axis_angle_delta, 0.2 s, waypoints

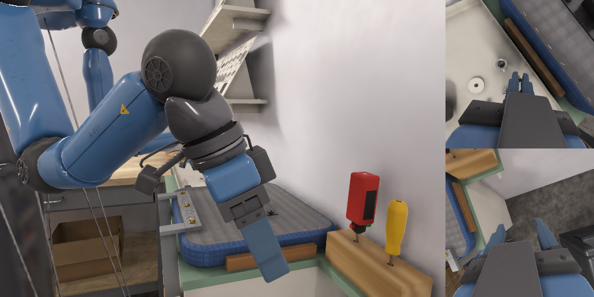R 549 -458 200, 42 4 -91, 10 -99 0, 64. L 479 299 49, 53 -32 -79, -51 -86 0, 10. Base. Camera 491 -733 368, 3 98 -17, 100 -3 1

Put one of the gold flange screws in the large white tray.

right position: 0.0 -0.1 0.0
left position: 0.0 -0.1 -1.2; rotation: 0.64 0.25 0.73 0.2; gripper: 0.0
base: 0.0 0.0 0.0
